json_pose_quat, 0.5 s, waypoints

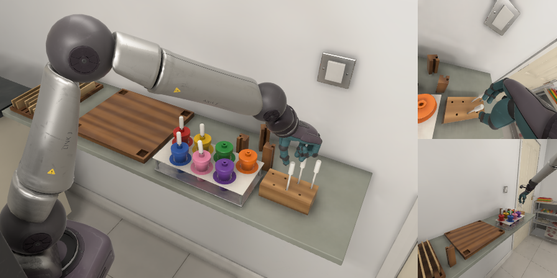R 407 -469 160, 0 0 -100, 66 -75 0, 25, tips 15 27 125, 24 67 125, 7 67 126, -10 40 66, -21 39 59. Base. Camera -289 -422 762, 76 18 -63, 23 -97 -1
{"arm": {"position": [0.407, -0.469, 0.160], "rotation": [0.000, 0.936, 0.353, 0.002], "gripper": 0.025, "thumb": [0.015, 0.027, 0.125], "index": [0.024, 0.067, 0.125], "middle": [0.007, 0.067, 0.126], "ring": [-0.010, 0.040, 0.066], "little": [-0.021, 0.039, 0.059]}, "base": [0.000, 0.000, 0.000]}

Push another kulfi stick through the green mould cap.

{"arm": {"position": [0.408, -0.469, 0.145], "gripper": 0.013, "thumb": [0.015, 0.033, 0.125], "index": [0.024, 0.062, 0.125], "middle": [0.006, 0.061, 0.126]}}
